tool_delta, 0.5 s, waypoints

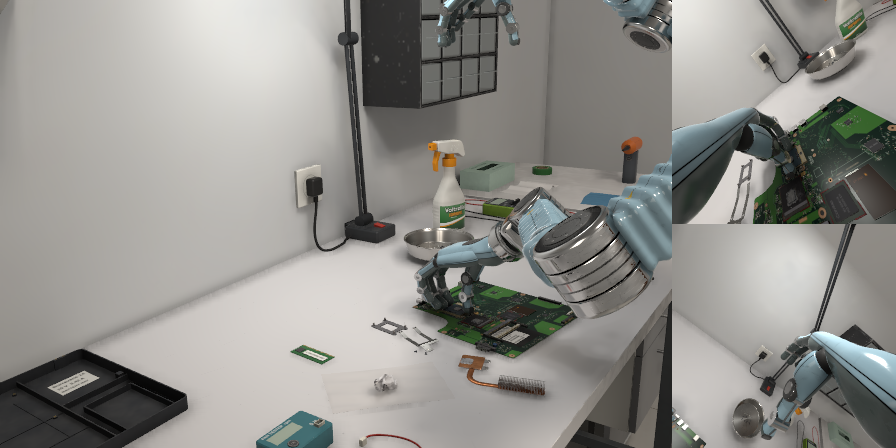R 247 32 1239, 0 100 0, -79 0 61, 108, tips 16 23 126, 25 155 127, 7 155 127, -11 156 122, -28 156 103. L 192 468 1096, 2 100 1, 71 0 -70, 27, tips 16 -68 126, 25 -111 127, 7 -111 127, -11 -112 122, -27 -115 106. Camera 491, -1 28 96, 100 4 0

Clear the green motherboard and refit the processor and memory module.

R500500501500500500500 L500500494500500501546t500525501i500476500m500475500r500479501l500476500
